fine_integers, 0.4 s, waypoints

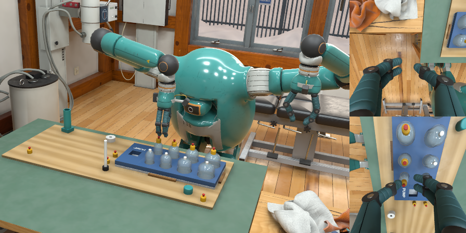R 445 -21 131, 3 1 -100, 99 16 3, 24, tips 0 -21 145, 12 20 147, -12 20 146. L 372 419 243, 1 0 -100, 0 -100 0, 24, tips 0 21 146, 12 -20 147, -12 -20 147. Base. Camera 1638 483 690, -87 -34 -36, -39 92 6
44517,-2105,13136,20210,23791,441,2400,0,-2090,14549,1151,2035,14692,-1152,2005,14641,37192,41864,24329,-31389,-9,-130,2433,0,2142,14572,1151,-2001,14690,-1151,-2002,14690,0,0,0

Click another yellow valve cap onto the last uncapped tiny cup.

49165,-16630,7599,24390,19816,100,2431,0,-2085,14555,1151,2070,14633,-1152,2074,14657,37202,41849,24323,-31380,-8,-122,2495,0,2126,14583,1151,-2037,14700,-1152,-2038,14700,3,2,0
